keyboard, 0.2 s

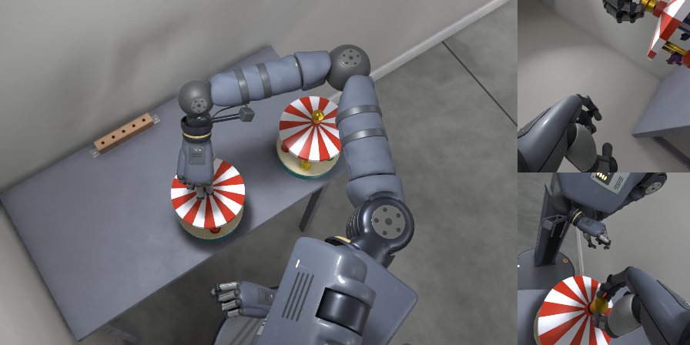R -70 1188 423, 0 100 0, -2 0 -100, 23, tips 15 27 124, 24 65 125, 6 65 125, -10 40 65, -22 39 59. L -36 1286 171, -79 60 -15, 62 75 -24, 25, tips 16 -19 107, 17 -75 107, 6 -43 74, -10 -40 66, -21 -39 59. Base. Camera 2216, 4 94 35, 100 -4 0

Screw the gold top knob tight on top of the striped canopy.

R> f1 x16 thumb 1 5 -2 index 0 -1 0 middle -1 -3 -1 ring 0 0 -1 little 0 0 -1 L> x1
